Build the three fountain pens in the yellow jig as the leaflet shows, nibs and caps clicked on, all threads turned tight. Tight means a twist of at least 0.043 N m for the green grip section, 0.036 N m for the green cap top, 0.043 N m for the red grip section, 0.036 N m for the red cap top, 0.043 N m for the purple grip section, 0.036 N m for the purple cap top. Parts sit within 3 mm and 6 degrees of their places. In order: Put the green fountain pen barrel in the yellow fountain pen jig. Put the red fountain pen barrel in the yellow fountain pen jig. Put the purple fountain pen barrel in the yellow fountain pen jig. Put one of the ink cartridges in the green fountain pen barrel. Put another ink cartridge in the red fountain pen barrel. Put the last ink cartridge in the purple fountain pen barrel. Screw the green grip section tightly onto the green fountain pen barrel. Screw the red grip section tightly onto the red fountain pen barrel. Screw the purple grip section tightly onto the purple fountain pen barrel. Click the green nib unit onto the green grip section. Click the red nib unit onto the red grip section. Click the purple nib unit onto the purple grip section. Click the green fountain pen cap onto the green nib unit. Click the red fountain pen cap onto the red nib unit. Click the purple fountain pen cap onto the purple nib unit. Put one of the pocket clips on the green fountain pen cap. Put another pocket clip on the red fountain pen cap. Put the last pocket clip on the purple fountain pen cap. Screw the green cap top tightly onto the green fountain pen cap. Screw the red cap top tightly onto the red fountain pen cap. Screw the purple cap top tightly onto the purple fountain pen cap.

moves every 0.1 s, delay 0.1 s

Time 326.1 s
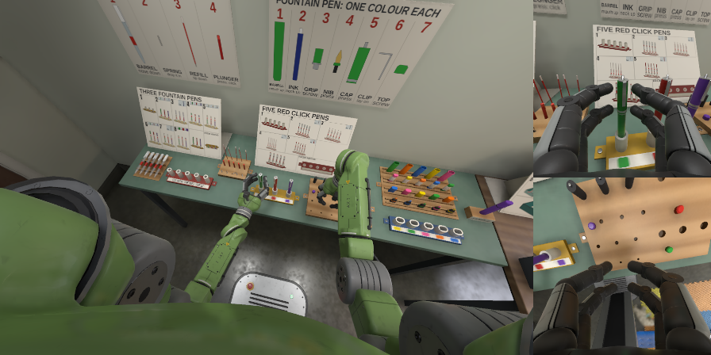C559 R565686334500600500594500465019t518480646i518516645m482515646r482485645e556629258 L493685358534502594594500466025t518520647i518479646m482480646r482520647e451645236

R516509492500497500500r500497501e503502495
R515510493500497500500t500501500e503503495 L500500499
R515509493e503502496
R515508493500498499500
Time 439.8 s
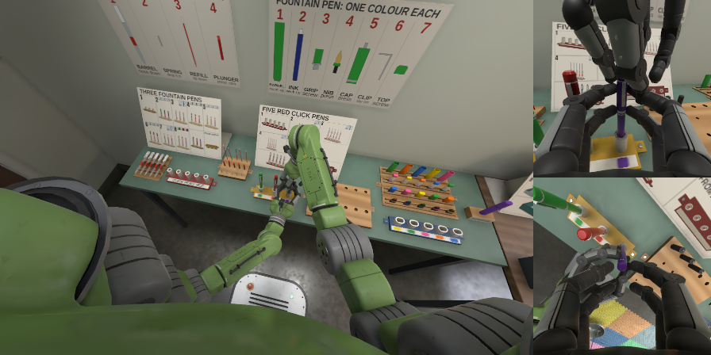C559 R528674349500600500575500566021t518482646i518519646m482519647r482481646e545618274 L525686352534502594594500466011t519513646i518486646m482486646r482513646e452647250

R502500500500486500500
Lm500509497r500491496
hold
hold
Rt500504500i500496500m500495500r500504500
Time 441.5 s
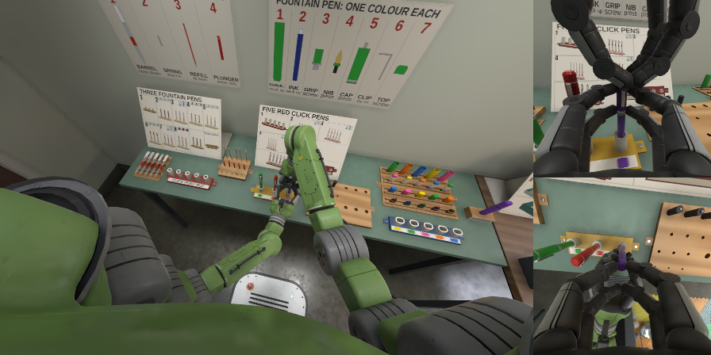C559 R524674348500600500598500482009t518488646i518513646m482504644r482493644e543621274 L525686352534502594594500466011t519513646i518486646m482486646r482513645e452647250

R493499503500554500500
R494499505500554500500
R495499506500553500500
R497499506501554500500 Lt500495498
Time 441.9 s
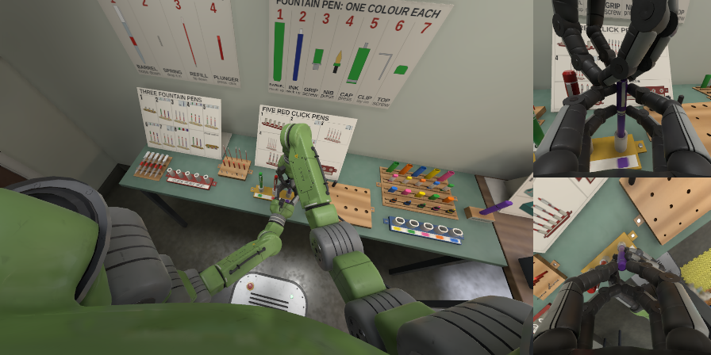C559 R521674351500600499547499412009t518488646i518513646m482504644r482493644e541623278 L525686352534502594594500466011t519513646i518486646m482486646r482513645e452647250

R498499507501554500500
R500500507500554500500
R501499507500553500500
R503499507500553500500
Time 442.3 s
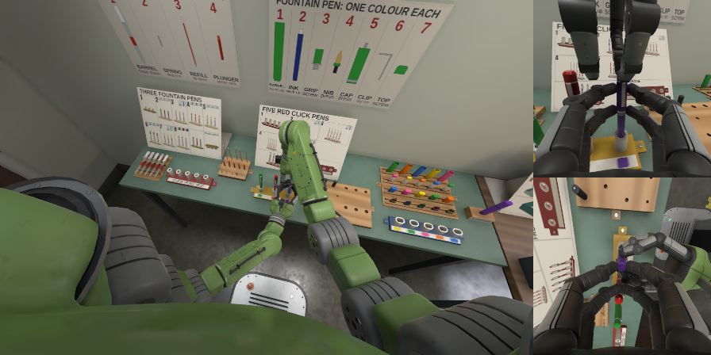C559 R521674354500600500470500405009t518488646i518513646m482504644r482493644e541624281 L525686352534502594594500466011t519513646i518486646m482486646r482513645e452647250

R505499506500553500500
R506500505500554500500
R507499504501554500500
R508499502501554500500
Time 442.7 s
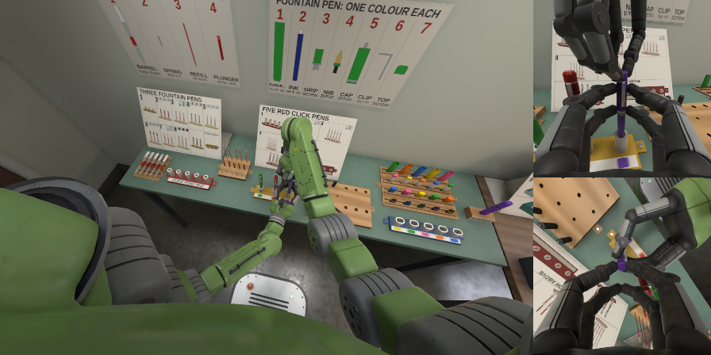C559 R523674357500600500411500455009t518488646i518513646m482504644r482493644e541625283 L525686352534502594594500466011t519513646i518486646m482486646r482513645e452647249

R508499500500553500500
R508499499500554500500
R508500498500554500500
R508499496500554500500
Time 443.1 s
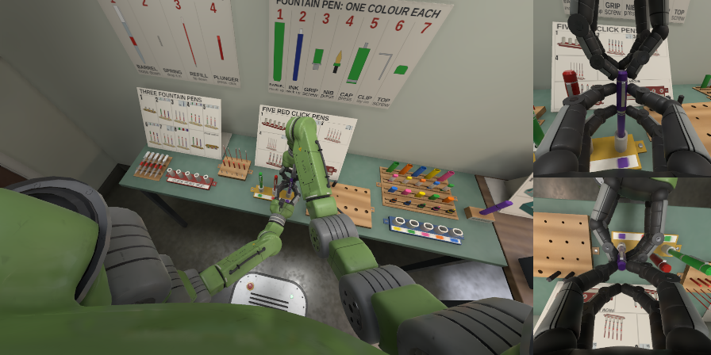C559 R527674357500600500405500532009t518488646i518513646m482504644r482493644e543627283 L525686352534502594594500466011t519513646i518486646m482486646r482513645e452647249

R507499495500550500500t500508497i500490497m500494498r500506498
R504500496500532500500t500503499i500496499m500498499r500502499
R502499498500513500500t500499500i500501500m500501500r500499500
Rt500499500r500499500
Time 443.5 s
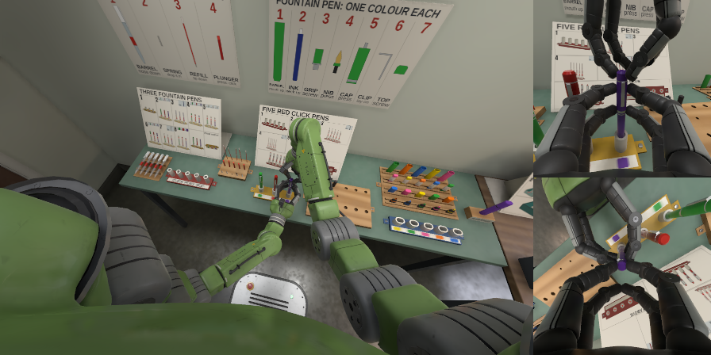C559 R529674356500600500431500572010t518487647i518513646m482505644r482492644e543628282 L525686352534502594594500466011t519513646i518486646m482486646r482512645e452647250

R500500499500497500500t500498500i500502500m500502500r500498500
R497500501500478500500t500498500i500502500m500502500r500498500
R494500502500458500500t500496500i500505500m500507501r500494501
R492499503500448500500i500504500m500509502r500493501
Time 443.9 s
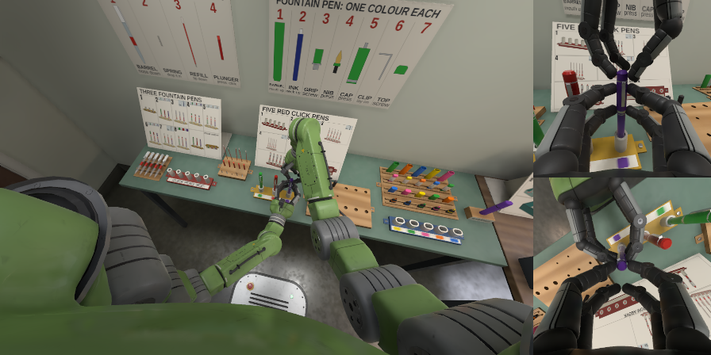C559 R527674357500600500413500549017t518483647i518516646m482509644r482489645e543627283 L525686352534502594594500466011t519513646i518486646m482486646r482512645e452647249

R492499501500446500500i500502500m500509502r500493501
R492499500500446500500m500506501
R492500498500447500500m500504501r500497501
R492499496500446501500 Lt500496499i500509497m500510496
